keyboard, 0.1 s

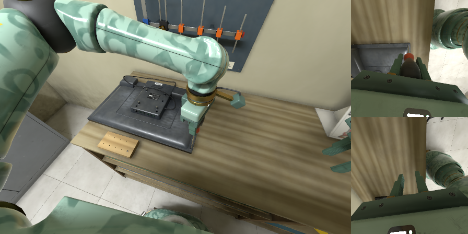R 370 295 100, -1 100 0, -20 -1 -98, 30. L 65 342 221, 4 100 -5, -55 -2 -83, 35. Base. Head 11 53. Camera 1263, 0 80 60, 100 0 0

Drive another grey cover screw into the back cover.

L> q2 x35
